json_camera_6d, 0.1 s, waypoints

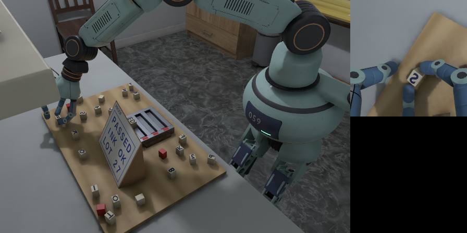R -398 -2 939, -46 81 36, 69 6 72, 36, tips 0 -25 146, 23 13 146, -22 13 146. Base. Camera 1429, 0 -78 -62
{"arm": {"position": [-0.398, -0.002, 0.939], "rotation": [-0.565, -0.582, 0.585, 0.686, 0.064, 0.725], "gripper": 0.036, "thumb": [0.000, -0.025, 0.146], "index": [0.023, 0.013, 0.146], "middle": [-0.022, 0.013, 0.146]}, "base": [0.000, 0.000, 0.000]}

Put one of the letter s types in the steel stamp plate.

{"arm": {"position": [-0.398, -0.002, 0.940], "rotation": [-0.564, -0.582, 0.586, 0.686, 0.064, 0.724], "gripper": 0.036, "thumb": [0.000, -0.025, 0.146], "index": [0.023, 0.014, 0.146], "middle": [-0.023, 0.013, 0.147]}, "base": [0.000, 0.000, 0.000]}
